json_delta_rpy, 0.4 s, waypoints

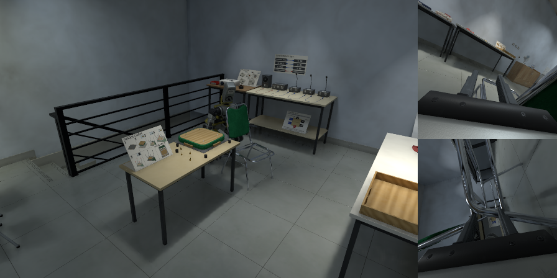R 359 -255 334, 47 88 0, 0 0 -100, 47. L 311 269 555, 99 -7 12, -10 -96 26, 41. Base. Camera 2384 -2100 1720, -72 56 -40, 61 79 0

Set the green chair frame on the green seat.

{"right": {"position": {"x": 0.2, "y": 0.4, "z": -0.2}, "grip": 1.00}, "left": {"position": {"x": 0.0, "y": 0.1, "z": 0.0}, "rotation": {"roll": 0.0, "pitch": -0.1, "yaw": 0.0}}, "base": {"forward": -0.2, "left": 0.0, "turn_left": 0.0}}
